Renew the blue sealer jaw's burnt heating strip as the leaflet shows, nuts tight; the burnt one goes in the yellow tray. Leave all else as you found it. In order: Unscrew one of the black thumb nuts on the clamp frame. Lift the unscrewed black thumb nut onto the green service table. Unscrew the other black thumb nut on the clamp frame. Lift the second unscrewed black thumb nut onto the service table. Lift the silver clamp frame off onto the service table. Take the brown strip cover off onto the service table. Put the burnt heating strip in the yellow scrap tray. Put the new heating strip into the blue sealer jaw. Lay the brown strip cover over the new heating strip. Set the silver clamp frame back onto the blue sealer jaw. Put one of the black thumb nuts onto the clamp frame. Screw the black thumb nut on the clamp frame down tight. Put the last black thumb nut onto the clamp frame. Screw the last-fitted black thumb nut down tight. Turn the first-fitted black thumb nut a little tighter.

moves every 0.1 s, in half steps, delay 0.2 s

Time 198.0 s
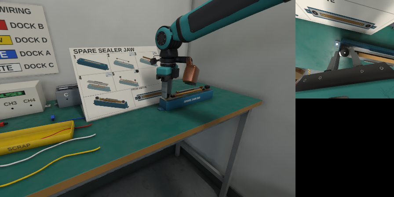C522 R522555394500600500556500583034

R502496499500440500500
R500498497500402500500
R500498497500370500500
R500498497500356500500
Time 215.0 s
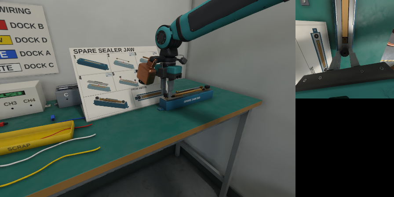C522 R521554394500600500587500450026

R502498499500350500500
R502498499500358500500
R502498499500396500500
R502498499500438500500
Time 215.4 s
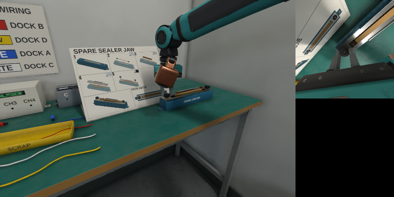C522 R522554394500600500596500528026

hold
hold
hold
hold
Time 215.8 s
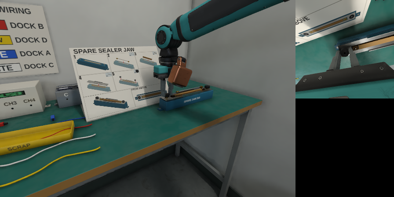C522 R522554394500600500590500544026

R502498499500508500510
R502498499500522500508
R502498499500560500500
R502498499500598500500
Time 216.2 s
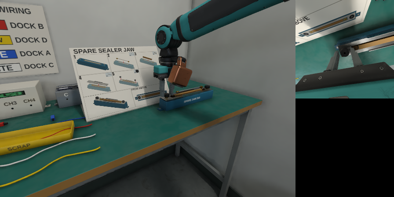C522 R522554394500600500591500541034

R502498499500628500500
R502498499500640500500
R502498499501646502500
R502496499501646502500
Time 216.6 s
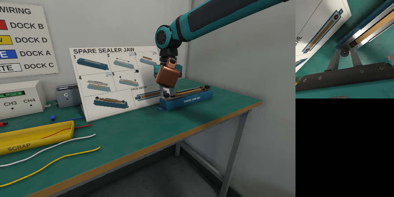C522 R522554394500600500597500475034

R500496497501648502500
R500496497500646500500
R502498499500648500500
R502498499500646500500
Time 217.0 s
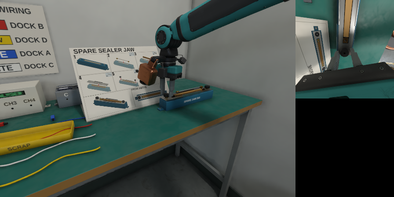C522 R521554394500600500549500413034

R502498499501648502500
R502498499501648502500
R502498499501648502500
R502498499500646500500
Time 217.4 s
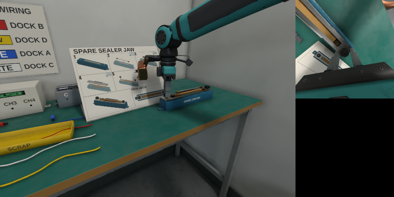C522 R522554394500600500482500402034

R502498499500646500500
R502498499500646500500
R502498499502648499500
R502498499502640499500
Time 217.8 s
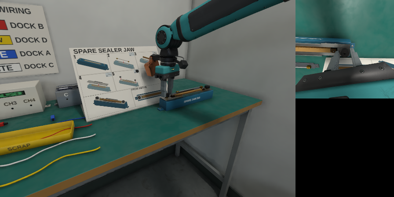C522 R522554394500600500417499444034

R500498497502604499500
hold
R502496499500524500500
hold
